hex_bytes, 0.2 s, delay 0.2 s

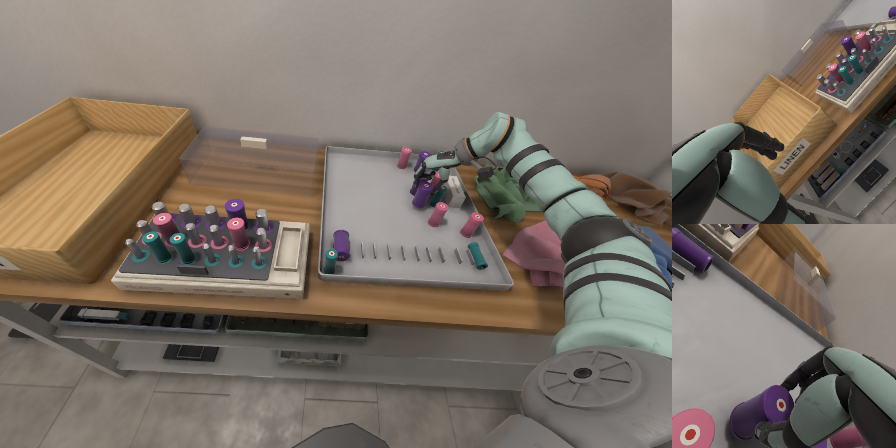R 279 423 545, 0 100 0, -91 0 41, 20, tips 13 17 104, 13 61 105, 5 36 58. L -538 204 25, 0 100 0, -6 0 -100, 81, tips 13 10 103, 18 -89 104, 3 -90 105. Base. Head -27 37. Camera 1299, 7 73 68, 100 -9 0

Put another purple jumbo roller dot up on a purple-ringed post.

86E8805DF800800800F068008008008008008008008007EC800800800800800800000800800800800800800800800800800800800800800
